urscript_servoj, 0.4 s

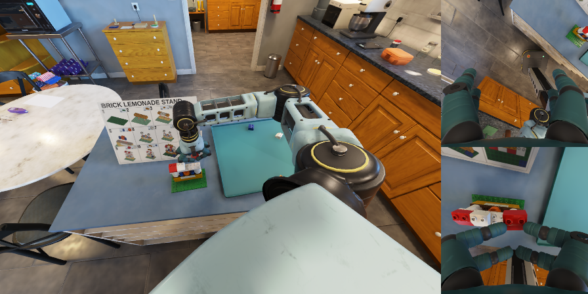R joints 70 53 -81 115 -104 89 -5, 420 -188 145, 0 -1 -100, -41 -91 0, 20, tips 19 -17 109, 19 19 109, -19 9 105, -19 -10 104. L joints 2 136 27 86 139 -113 108, 355 354 565, 0 0 -100, 0 -100 0, 112, tips 19 66 131, 19 -66 131, -19 -66 131, -19 66 131. Torso joints 803. Base. Head -41 52. Camera 109 -49 646, 46 -40 -79, -66 -75 0
servoj([1.2183, 0.9337, -1.4135, 2.0103, -1.8178, 1.5461, -0.0846]) # right
rq_move(210) # right
set_thumb([0.019, -0.017, 0.109]) # right
set_index([0.019, 0.019, 0.109]) # right
set_middle([-0.019, 0.009, 0.105]) # right
set_ring([-0.019, -0.010, 0.104]) # right
servoj([0.0352, 2.3658, 0.4739, 1.5086, 2.4197, -1.9762, 1.8821]) # left
rq_move(0) # left
set_thumb([0.019, 0.066, 0.131]) # left
set_index([0.019, -0.066, 0.131]) # left
set_middle([-0.019, -0.066, 0.131]) # left
set_ring([-0.019, 0.066, 0.131]) # left
set_torso([0.803])
set_base([0.000, 0.000, 0.0000])
set_head([-0.7218, 0.9151])

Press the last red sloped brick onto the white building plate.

servoj([1.2216, 0.8123, -1.4560, 1.9821, -1.8519, 1.5345, 0.1227]) # right
rq_move(244) # right
set_thumb([0.019, -0.011, 0.105]) # right
set_index([0.019, 0.009, 0.103]) # right
servoj([0.0359, 2.3660, 0.4744, 1.5076, 2.4211, -1.9776, 1.8825]) # left
set_base([0.000, 0.000, -0.0003])
set_head([-0.7190, 0.9150])
